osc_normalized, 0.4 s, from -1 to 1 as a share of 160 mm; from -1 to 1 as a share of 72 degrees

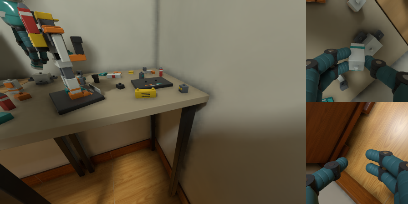R -128 -243 275, -63 -1 -78, 52 74 -42, 25, tips 0 -22 145, 12 21 147, -12 21 147. L 582 383 875, 11 16 -98, 48 85 20, 16, tips 0 16 145, 12 -17 146, -12 -16 146. Base. Head -3 29. Camera 184 -4 918, 87 -4 -49, -4 -100 0

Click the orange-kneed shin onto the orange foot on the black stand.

[0.000, 0.000, 0.000, 0.000, 0.000, 0.000, 0.59, 0.000, 0.000, 0.000, 0.000, 0.000, 0.000, 0.000, 0.000, 0.000, 0.317, 0.119, -0.053, -0.091, -0.171, 0.521, 0.98, 0.000, 0.000, 0.000, 0.000, 0.000, 0.000, 0.000, 0.000, 0.000, 0.000, 0.000, 0.000, 0.000, 0.000]
